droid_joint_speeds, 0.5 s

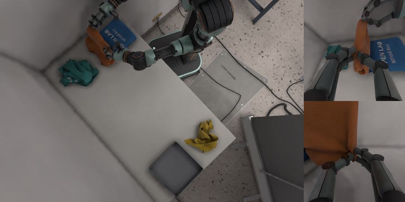R joints -17 -7 96 86 -28 -97, 519 -95 203, 88 45 -14, 13 6 99, 0, tips 0 -8 144, 12 6 147, -12 7 146. L joints -12 -6 109 43 -61 4, 484 59 207, 57 -65 -51, -82 -44 -36, 0, tips 0 12 145, 12 -4 147, -12 -5 147. Torso joints 888. Base. Camera 395 510 1322, -4 -10 -99, -94 33 0

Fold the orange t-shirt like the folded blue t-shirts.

[-0.06, 0.01, -0.05, 0.09, 0.07, -0.11, 1.00, 0.000, 0.000, 0.000, 0.000, 0.000, 0.000, 0.000, 0.000, 0.000, -0.06, -0.01, -0.11, 0.16, 0.03, -0.07, 1.00, 0.000, 0.000, 0.000, 0.000, 0.000, 0.000, 0.000, 0.000, 0.000, 0.000, 0.000, 0.000, 0.000]
